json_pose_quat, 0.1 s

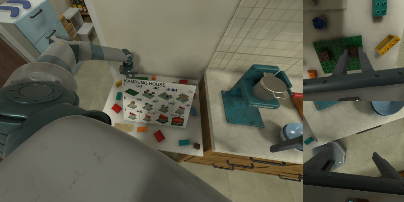R 443 -360 310, 0 0 -100, 0 -100 0, 128. L 558 535 27, 1 0 -100, -53 85 0, 31. Base. Head 34 58. Camera 110 38 799, 43 30 -85, 56 -83 0
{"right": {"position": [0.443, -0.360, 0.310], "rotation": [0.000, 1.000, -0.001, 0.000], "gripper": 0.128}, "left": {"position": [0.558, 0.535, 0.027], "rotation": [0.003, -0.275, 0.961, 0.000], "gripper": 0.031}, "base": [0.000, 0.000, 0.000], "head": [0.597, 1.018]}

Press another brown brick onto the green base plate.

{"right": {"position": [0.443, -0.359, 0.311]}, "left": {"position": [0.558, 0.536, 0.026], "rotation": [0.003, -0.275, 0.961, 0.001], "gripper": 0.021}}
